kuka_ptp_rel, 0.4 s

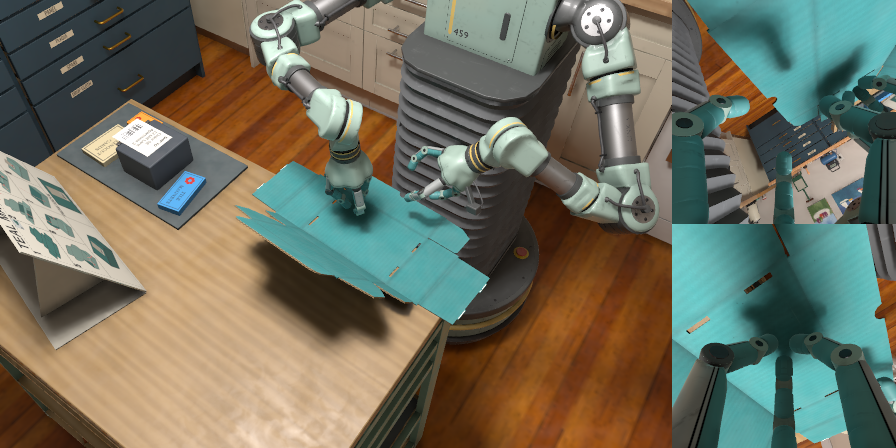R joints 81 22 -87 93 -125 105 102, 488 -53 43, -9 9 -99, -42 90 12, 14, tips 0 -15 147, 13 7 147, -13 8 147. L joints 36 37 -45 135 -145 93 47, 376 38 57, 17 -65 -74, 98 9 15, 74, tips 0 45 147, 39 -22 147, -38 -22 147. Torso joints 316. Base. Camera 1214 442 1031, -51 -38 -77, -59 81 -1

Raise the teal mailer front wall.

R: PTP_REL {A1 3.63, A2 -6.95, A3 -6.55, A4 -10.94, A5 3.91, A6 8.66, A7 -8.55}
R: GRIP(15.3)
L: PTP_REL {A1 0.05, A2 -0.03, A3 -0.08, A4 0.10, A5 -0.12, A6 0.07, A7 0.11}
L: GRIP(74.5)
